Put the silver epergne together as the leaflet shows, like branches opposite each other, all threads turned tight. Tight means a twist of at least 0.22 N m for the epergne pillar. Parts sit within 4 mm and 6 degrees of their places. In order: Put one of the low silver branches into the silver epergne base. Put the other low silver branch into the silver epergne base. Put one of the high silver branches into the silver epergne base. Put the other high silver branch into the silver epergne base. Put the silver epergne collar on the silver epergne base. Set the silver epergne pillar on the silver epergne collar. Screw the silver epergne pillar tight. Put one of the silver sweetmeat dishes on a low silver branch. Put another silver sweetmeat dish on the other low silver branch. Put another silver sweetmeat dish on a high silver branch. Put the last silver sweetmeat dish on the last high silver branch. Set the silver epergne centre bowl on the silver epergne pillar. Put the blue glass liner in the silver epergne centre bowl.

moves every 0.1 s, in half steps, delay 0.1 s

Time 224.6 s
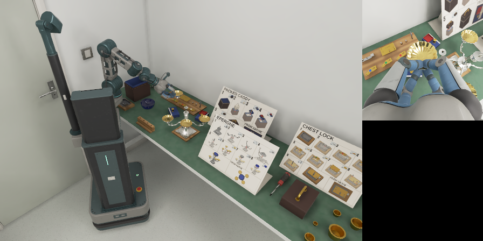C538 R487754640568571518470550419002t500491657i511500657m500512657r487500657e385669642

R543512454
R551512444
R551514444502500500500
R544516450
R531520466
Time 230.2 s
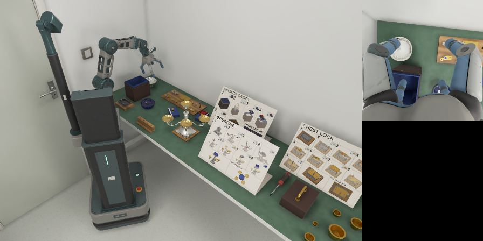C538 R443751735524593527514524404142t500420657i580500657m500581657r419500657e382674664

R462540594488484512500
R469558579484486515500
R478570561480490516500
R487582541476494514500
R492588526476496512500
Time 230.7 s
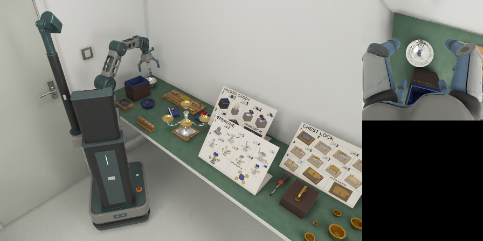C538 R434763758508598516524514404142t500420657i580500657m500581657r419500657e393688685

R496576513479498510500
R501552504485498507500
R500526502
hold
hold
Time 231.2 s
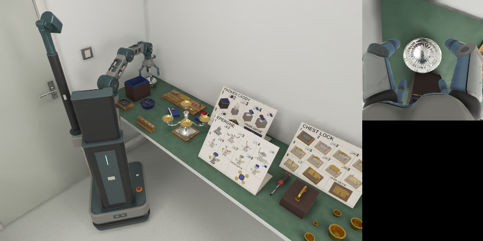C538 R433780761500600500526500403142t500420657i580500657m500581657r419500657e400704697

hold
R502518500
R502538500
R502552500
R500554500
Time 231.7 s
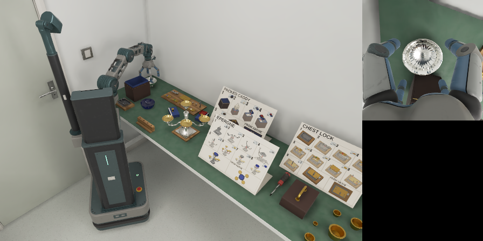C538 R433783761500600500526500403142t500420657i580500657m500581657r419500657e401705698

R500546498
R500532500
R500516498
R500506500
hold
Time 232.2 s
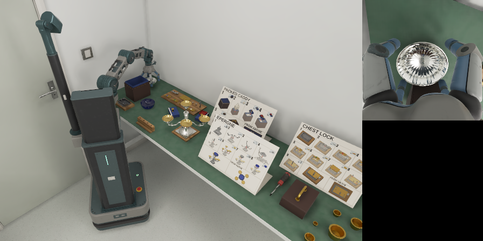C538 R433794761500600500526500403142t500420657i580500657m500581657r419500657e401709699

hold
Rt500505500i495500500m500495500r505500500
hold
Rt500505500i495500500m500495500r505500500
Rt500505500i494500500m500495500r505500500
